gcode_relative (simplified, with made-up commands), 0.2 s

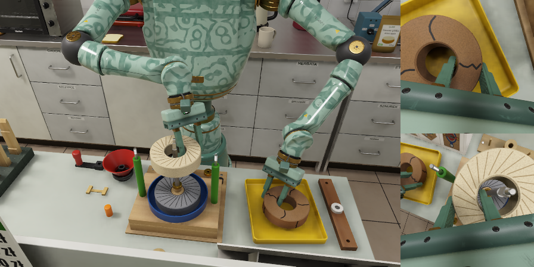R 471 33 231, 38 24 -89, 54 -84 0, 43. L 449 279 37, 38 -25 -89, -54 -84 0, 42. Base. Camera 1104 135 790, -78 -10 -62, -12 99 0

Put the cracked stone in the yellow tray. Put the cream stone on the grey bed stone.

T1 G91 G1 X-0.7 Y-0.1 Z-31.6 A0.0 B0.0 C0.0 S34.0
T2 G91 G1 X-0.2 Y-0.3 Z-7.1 A0.0 B0.0 C0.0 S31.6
